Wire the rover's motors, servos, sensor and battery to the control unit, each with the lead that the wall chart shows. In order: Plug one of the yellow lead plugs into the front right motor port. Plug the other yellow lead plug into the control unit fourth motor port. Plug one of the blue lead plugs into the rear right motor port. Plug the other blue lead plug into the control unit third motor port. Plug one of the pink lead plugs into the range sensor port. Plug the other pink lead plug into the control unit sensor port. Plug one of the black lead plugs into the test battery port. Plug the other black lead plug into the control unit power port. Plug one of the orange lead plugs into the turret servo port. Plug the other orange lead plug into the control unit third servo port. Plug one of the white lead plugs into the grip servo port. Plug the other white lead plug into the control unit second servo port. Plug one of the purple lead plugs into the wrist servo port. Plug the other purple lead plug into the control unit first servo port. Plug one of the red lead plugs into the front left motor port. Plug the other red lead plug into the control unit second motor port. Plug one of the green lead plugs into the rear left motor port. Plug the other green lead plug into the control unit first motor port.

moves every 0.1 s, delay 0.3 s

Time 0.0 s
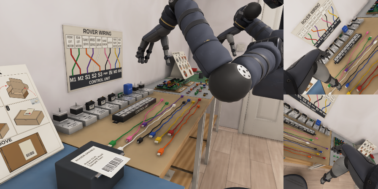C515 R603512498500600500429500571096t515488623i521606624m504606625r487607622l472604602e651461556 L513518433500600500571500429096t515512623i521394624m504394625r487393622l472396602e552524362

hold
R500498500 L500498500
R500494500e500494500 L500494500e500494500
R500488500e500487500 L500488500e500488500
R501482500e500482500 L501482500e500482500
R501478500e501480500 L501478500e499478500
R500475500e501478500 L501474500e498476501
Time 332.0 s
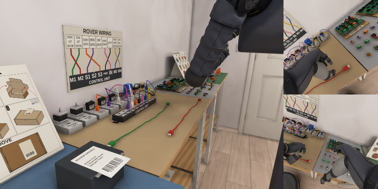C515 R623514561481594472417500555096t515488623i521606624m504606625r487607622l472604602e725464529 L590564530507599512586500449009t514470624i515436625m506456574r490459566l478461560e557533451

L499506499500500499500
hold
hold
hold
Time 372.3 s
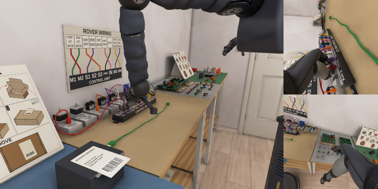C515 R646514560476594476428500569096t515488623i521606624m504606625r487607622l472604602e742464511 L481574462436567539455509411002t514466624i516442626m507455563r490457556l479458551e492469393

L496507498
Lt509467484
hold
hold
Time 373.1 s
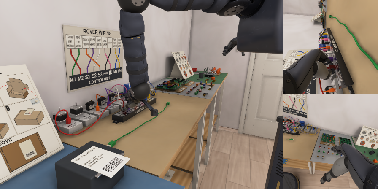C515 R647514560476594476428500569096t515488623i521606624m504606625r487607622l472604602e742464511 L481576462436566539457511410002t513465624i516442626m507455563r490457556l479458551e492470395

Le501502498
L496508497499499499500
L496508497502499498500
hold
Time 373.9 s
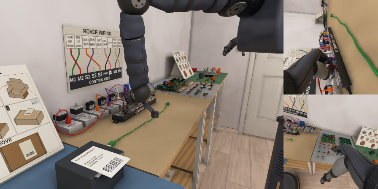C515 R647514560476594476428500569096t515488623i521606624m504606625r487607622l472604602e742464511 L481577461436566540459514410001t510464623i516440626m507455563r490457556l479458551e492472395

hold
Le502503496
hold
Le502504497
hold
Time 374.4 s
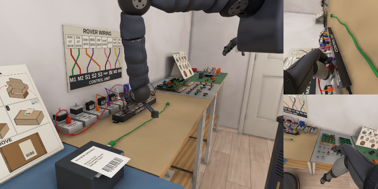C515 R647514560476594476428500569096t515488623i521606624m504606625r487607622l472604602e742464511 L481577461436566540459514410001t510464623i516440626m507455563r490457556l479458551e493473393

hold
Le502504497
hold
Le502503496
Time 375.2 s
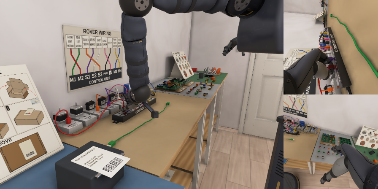C515 R647514560476594476428500569096t515488623i521606624m504606625r487607622l472604602e742464511 L481577461436566540459514410001t510464623i516440626m507455563r490457556l479458551e494473391

hold
Le503506495
Lt509470486i507535481
L496506498497501500500t504485495i503518494
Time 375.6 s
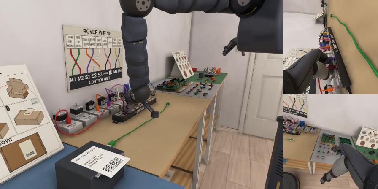C515 R647514560476594476428500569096t515488623i521606624m504606625r487607622l472604602e742464511 L481577461436566539459514410001t510464623i516440626m507455563r490457556l479458551e494474389

L497505499495502501500t500501500i500501500
L498504500494503502500t500502500i500499500
L499502502494503502500t501503500i500499499
L500500501496502501500t501503500i500497499
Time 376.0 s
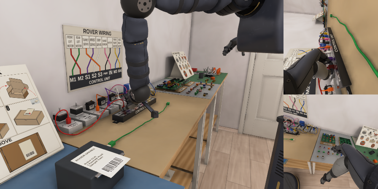C515 R647514560476594476428500569096t515488623i521606624m504606625r487607622l472604602e742464511 L481577461436567539458512410001t509464623i515439626m507455563r490457556l479458551e495474388

L501500501498501501500t502505500i500495499m500501503r500501502l500501501
L502499500t503504501m500501504r500503504l501503503
L503496499t504503501m499501508r500502506l500502505
L510486494499501500500i500501500m499501507r500501504l500501503
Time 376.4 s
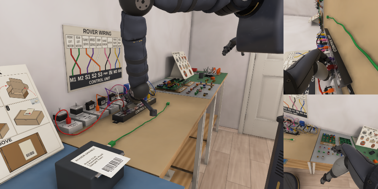C515 R646514560476594476428500569096t515488623i521606624m504606625r487607622l472604602e742464511 L481577461436568537455506411007t510468623i515436625m507456563r490457556l478458551e495472388

L521473488497501501500t502501501m500500505l500500502
L530462485497500502500m500499503r500500502l501500502e495454510
L536455485498498502500r500500502e497453514
L534461501499491502500m500499502r500500502l500500502e499474509
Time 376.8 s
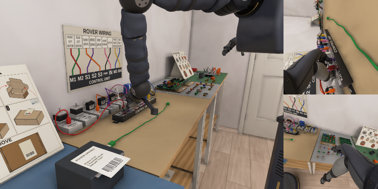C515 R646514560476594476428500569096t515488623i521606624m504606625r487607622l472604602e742464511 L484573460436568537454504411011t514472624i515433625m506458571r490460562l478461556e494465389

L525471524500480502500r500500502l500500502
L519483537501474501500m500500501r500500502
L516492541501472500500
L515498540501471498500
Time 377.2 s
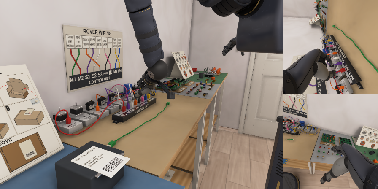C515 R646514560476594476428500569096t515488623i521606624m504606625r487607622l472604602e742464511 L496557456432567531459501409012t515472624i515434625m506456573r490460564l479461558e493453392

L519499536501473495500
L522499532502475493500e530591519
L525499529504475491500e543589524
L529499526505473487500e554585532
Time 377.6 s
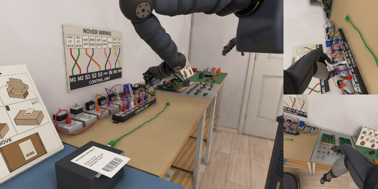C515 R646514560476594476428500569096t515488623i521606624m504606625r487607622l472604602e742464511 L504553473426568500503502400012t515472624i515434625m507456574r490460566l479461559e499491390

L532500524507472485500e561575540
L532500525509472484500e567562542
L530502524511473484500e562545538
L527504524514474484500
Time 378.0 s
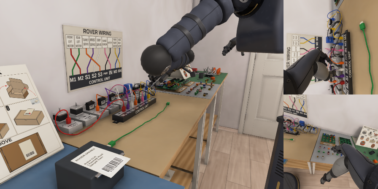C515 R646514560476594476428500569096t515488623i521606624m504606625r487607622l472604602e742464511 L514553483440577480536504407012t515472624i515434625m507456574r490460566l479461559e513518399

L523506523517476485500
L519508522520478485500
L516511520521478485500
L515514520522479486500
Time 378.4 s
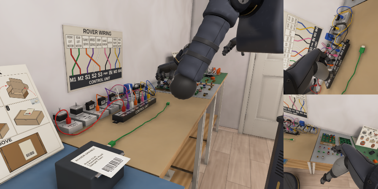C515 R646514560476594476428500569096t515488623i521606624m504606625r487607622l472604602e742464511 L528554493470592476570504429012t515472624i515434625m507456574r490460566l479461559e538539415

L514519518520482488500
L511527514516486491500
L508530509511490494500
L504528504506495497500
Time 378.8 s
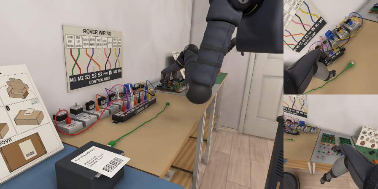C515 R646514560476594476428500569096t515488623i521606624m504606625r487607622l472604602e742464511 L537560504498600503592503460012t515472624i515434625m507456574r490460566l479461559e557544418

L500521501
hold
hold
L500500500
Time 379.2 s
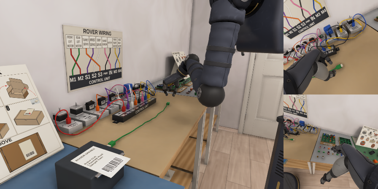C515 R646514560476594476428500569096t515488623i521606624m504606625r487607622l472604602e742464511 L541571508505598517596500472012t515472624i515434625m507456574r490460566l479461559e562545414

hold
hold
hold
L498502499508501497500t501503500i500497500
L496505499516502495500
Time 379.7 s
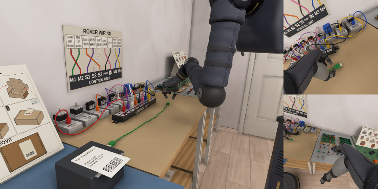C515 R646514560476594476428500569096t515488623i521606624m504606625r487607622l472604602e742464511 L540573508505598517596500471012t515472624i515434625m507456574r490460566l479461559e562545414

L495508498523502493500t500502500
L494510499527502491500
L495512499527502491500
L496514500524501492500
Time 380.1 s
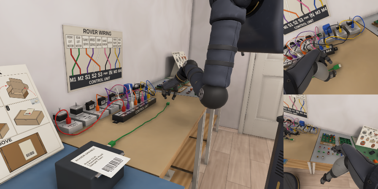C515 R646514560476594475428500569096t515488623i521606624m504606625r487607622l472604602e742464511 L539575509511593535595500469015t515475624i515432625m507456574r490460566l479461559e561543404

L498517500518501494500e501494482
L499518500511501496500e497496491
L500512500506501498500e497498496
Le499500499
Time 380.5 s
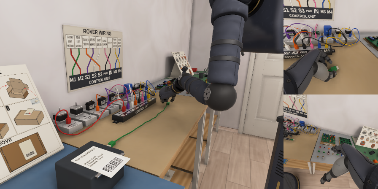C515 R646514560476594476428500569096t515488623i521606624m504606625r487607622l472604602e742464511 L538580510522574563594500467016t515475624i515431625m507456574r490460566l479461559e560540391

L500501500
hold
hold
Lt499495500i499504500
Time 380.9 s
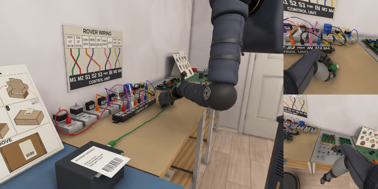C515 R646514560476594476428500569096t515488623i521606624m504606625r487607622l472604602e742464511 L538583510524570567594500466015t516474624i515432625m507456574r490460566l479461559e559539390

hold
Lt499494500i500504500
Lt500495500i501505500
Lt499495500i500505500
Lt499495500i500505500
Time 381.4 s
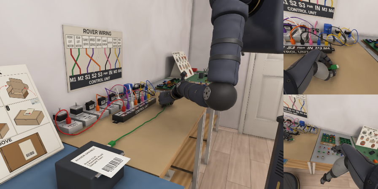C515 R646514560476594476428500569096t515488623i521606624m504606625r487607622l472604602e742464511 L538583510524570567594500466010t516471625i515434625m507456574r490460566l479461559e559539390

Lt499497500i500501500
Lt500495498i501505498m500500499r500500499
Lt500489496i502511496m500500497r500500497l500500498
Lt500488495i502512496l501500497
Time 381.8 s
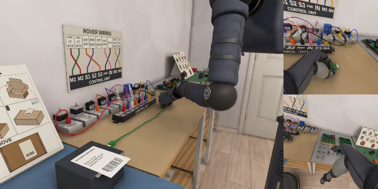C515 R646514560476594476428500569096t515488623i521606624m504606625r487607622l472604602e742464511 L538583510524570567594500466004t516467625i515438626m507456574r490460566l479461559e559539390

Lt499492497i501507498m500500497r500500497
Lt499494499i501505499m500500497r500500497l501499497
Lm500500497r500500497
Lm500500497r500500497l500500498
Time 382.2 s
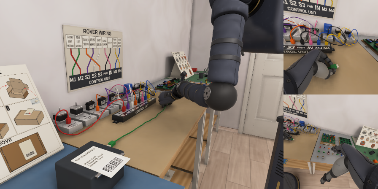C515 R646514560476594476428500569096t515488623i521606624m504606625r487607622l472604602e742464511 L538583510524570567594500466003t516466624i516440625m507456572r490460563l479461557e559539390

L500500500t500495498m500500497r500499498l500499498
Lm500500497e495499500
L500496500r499499499l500499499e491498499
L500490500r499499499e488497498
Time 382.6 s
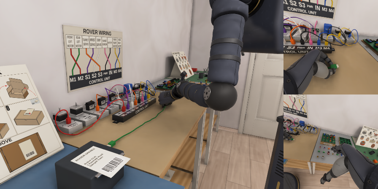C515 R646514560476594476428500569096t515488623i521606624m504606625r487607622l472604602e742464511 L538583510524570567594500466003t516466625i516439626m507456567r490460559l479460554e559539390

L500483500e487496498
L500477500
L500479500
L500489500
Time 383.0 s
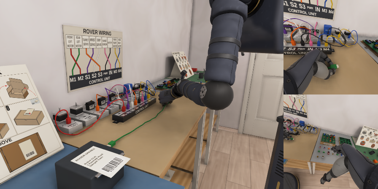C515 R646514560476594476428500569096t515488623i521606624m504606625r487607622l472604602e742464511 L538579510524570567594500466004t516466624i516439626m507456565r490458558l478459553e555538389

L500497500
hold
hold
L500488500
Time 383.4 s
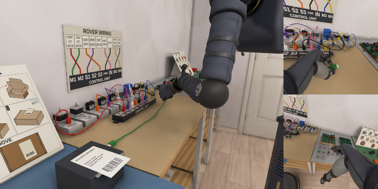C515 R646514560476594476428500569096t515488623i521606624m504606625r487607622l472604602e742464511 L538573510524570567594500466003t516466624i516439626m507456565r490458558l478459553e552537389

L499476500
L495473498501502500500e451482497
L491477495502504499500e415462499
L487480492502506498500t501494499i500507498e406446504
L485482491502506498500t501492498i501508497m500499499r500499499l500500499e420440508
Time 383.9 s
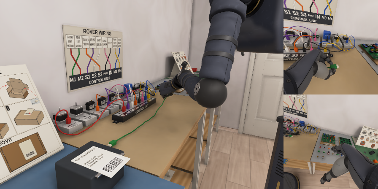C515 R646514560476594476428500569096t515488623i521606624m504606625r487607622l472604602e742464511 L538567510524570567594500466003t516466624i516439626m507456565r490458558l478459553e544534388

L482479489503508498500t501491497i501510497m500499498r500499498e432432505
L476474484504510497500t501489497e447426495
L471471481505513496500t501488496i502512496l500499499
L475475483505512496500t501492497i501508497m500500499r500499499
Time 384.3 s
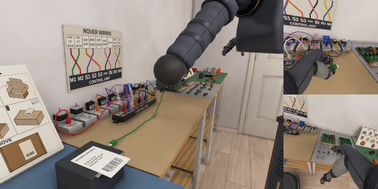C515 R646514560476594476428500569096t515488623i521606624m504606625r487607622l472604602e742464511 L533558507531567567591499459004t516466624i516440625m507455565r490458558l478459552e510510390

L482483488503509497500t501495498i501506498e485452496
L486489492502507499500m500500501r500500501l501501501e490465502
L487491493502506500500i501505499e492468501
L488491492502506499500t500494499e493469504
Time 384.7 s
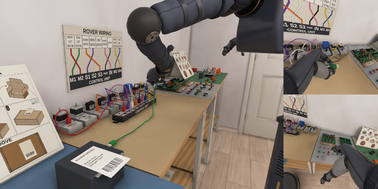C515 R646514560476594476428500569096t515488623i521606624m504606625r487607622l472604602e742464511 L524548500544562566584499446003t516466624i516440625m507455563r490457556l478458551e499488386

L486492491501505500500e489459515
L487492492501506499500e487452528
L489489495502506498500e491457527
L487490492502508499500
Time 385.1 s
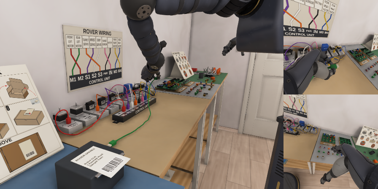C515 R646514560476594475428500569096t515488623i521606624m504606625r487607622l472604602e742464511 L518543496551559562578499437004t517466624i516439625m507455564r490457557l478459552e494468389

L479488487501510502500
L472487482500513503500
L470486481500514503500i500507498m500501501e502461529
L463488476498518507500t501493498i501509497e504461537
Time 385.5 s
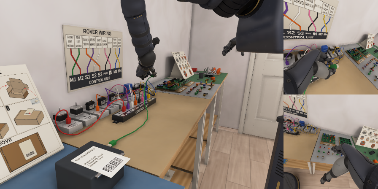C515 R646514560476594475428500569096t515488623i521606624m504606625r487607622l472604602e742464511 L513540493557558559572500430004t516466624i516439625m507455564r490457557l478459552e491455397

L454489470495524512500t501491498i502510497m500500499r500500499
L449491468493527518500t501490497i502511497l500499499
L449495467492526522500t501488496i502512496
L452498467494523525500t501487495i502513495e503492517
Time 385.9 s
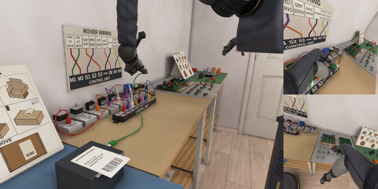C515 R646514560476594476428500569096t515488623i521606624m504606625r487607622l472604602e742464511 L497534482563565542552505415003t517466624i516439625m507456565r490457557l478459552e493435412

L456499468496521528500t501487496r500499499
L461500471499519531500t501488496m500499499
L465501473502516532500t500489497i501511497
L469502475504514532500t500493498i500506498
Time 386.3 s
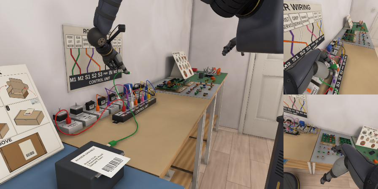C515 R646514560476594476428500569096t515488623i521606624m504606625r487607622l472604602e742464511 L478533469552584516520506402003t517466624i516440625m507455563r490457557l478458551e494431419

L473503477505513533500t500495499i500505499m500501501r500501500
L475505478507512533500r500501501l501501501e505502462
L477506479508511533500i501506498m500501502e505509458
L477511479509511533500e504519457
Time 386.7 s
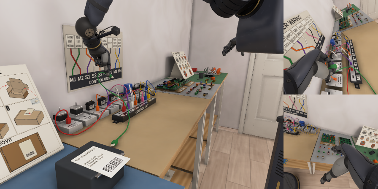C515 R646514560476594475428500569096t515488623i521606624m504606625r487607622l472604602e742464511 L459534456506599510488511401004t516466624i515439625m507455563r490457556l478458551e496428408

L478517479509511533500t500494498r500500501e502529460
L479532481508510530500e497543470
L481548485507508526500e491553487
L487555491504505518500t500492498i501508498e490556497
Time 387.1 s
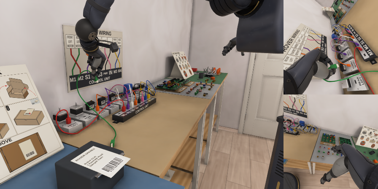C515 R646514560476594475428500569096t515488623i521606624m504606625r487607622l472604602e742464511 L447537448462589525467512406004t516466625i516439625m507456564r490458557l479459552e498436391

L494553495t501494498i501506498r500500499
L499543500500501502500t500492498i501508498
L501532499t500491497i501509497m500499499l500499499
L501520499r499499499
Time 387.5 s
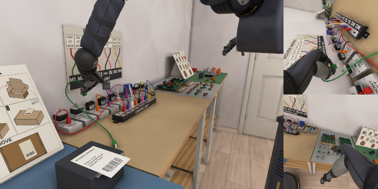C515 R646514560476594476428500569096t515488623i521606624m504606625r487607622l472604602e742464511 L440556443440571536455507411003t516466624i516439625m507456565r490458558l479459552e494458388

L500511500t501495499i501506499
L500505500l500500501
Li501506498m499500501r500501501
hold
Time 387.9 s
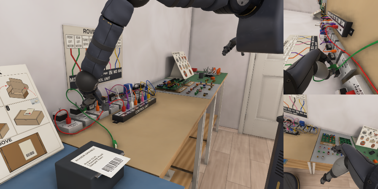C515 R646514560476594476428500569096t515488623i521606624m504606625r487607622l472604602e742464511 L440569442439571537454507411004t516466624i516440625m507455564r490457557l478458551e494468389

hold
hold
hold
L499503500500500503500
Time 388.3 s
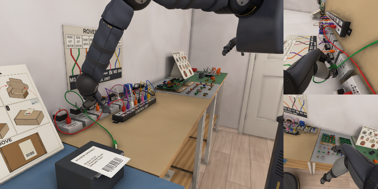C515 R646514560476594476428500569096t515488623i521606624m504606625r487607622l472604602e742464511 L440569443439571537454507411004t517467624i516440625m506455564r490458558l478458552e494468389

L499506501499501505500
L500506501t499493498m500501501l501501501
L500504500
L500504500501500500500
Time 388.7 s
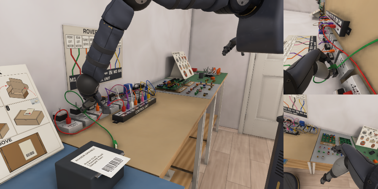C515 R646514560476594476428500569096t515488623i521606624m504606625r487607622l472604602e742464511 L440571443437569537453504412004t517467624i516440625m506455564r490458558l478458552e494469389

L500504499502500499500
L500504499
L499503499501500499500
hold
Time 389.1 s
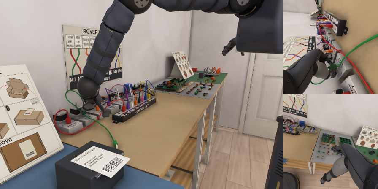C515 R646514560476594476428500569096t515488623i521606624m504606625r487607622l472604602e742464511 L440572443437568537453505412004t515466624i516439625m506456565r490458558l479459553e494471389

Lt501492498i501508498m500499499l500499499
Lt501490497i501509497m500499498r500499499
Lt501489497i502511497r500499498l500499499
Lt501488496i502512496l500500499
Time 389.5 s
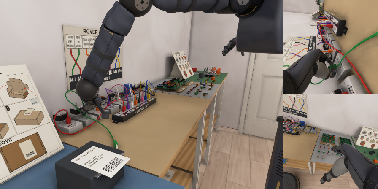C515 R646514560476594476428500569096t515488623i521606624m504606625r487607622l472604602e742464511 L439573442438568538453507412003t515466624i516439625m506456565r490458558l478459553e494473389

Lt501486496i502513496m500500499
L500502500t502483494i503517494
L500503499501499500500t504472488i505527488m500500501r500500501
L500505499502499499500t505467483i507533483m500500501
L499506499502499499500t505467483r500499500
